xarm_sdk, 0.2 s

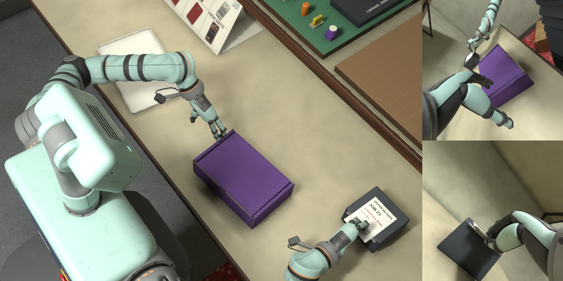R 555 -282 82, 75 -2 -66, 66 -1 75, 0, tips 13 33 102, 18 44 105, 4 46 105. L 412 166 111, 0 0 -100, -27 96 0, 79, tips 13 7 104, 17 -85 105, 3 -85 106. Base. Camera -35 -471 1312, 31 42 -85, 81 -59 0
right.set_servo_cartesian([555.2, -281.6, 82.2, 131.4, 0.1, 88.8])
right.set_gripper_position(0)
right.move_thumb(13.4, 33.5, 102.5)
right.move_index(18.2, 44.3, 104.5)
right.move_middle(4.0, 46.4, 105.1)
left.set_servo_cartesian([412.1, 165.6, 110.5, -179.9, 0.1, -164.3])
left.set_gripper_position(835)
left.move_thumb(12.7, 6.5, 104.4)
left.move_index(17.4, -85.4, 105.5)
left.move_middle(3.2, -85.1, 105.7)
base.move(0.0, 0.0, 0.0)

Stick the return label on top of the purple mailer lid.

right.set_servo_cartesian([552.5, -281.6, 87.3, 131.9, -0.1, 88.9])
right.move_thumb(14.2, 43.2, 99.1)
right.move_index(16.4, 33.5, 99.4)
right.move_middle(4.2, 39.6, 101.8)
left.set_servo_cartesian([412.7, 165.4, 110.3, -179.9, 0.1, -164.3])
left.set_gripper_position(834)
left.move_thumb(12.8, 6.5, 104.4)
left.move_index(17.3, -85.3, 105.6)
left.move_middle(3.3, -85.3, 105.7)
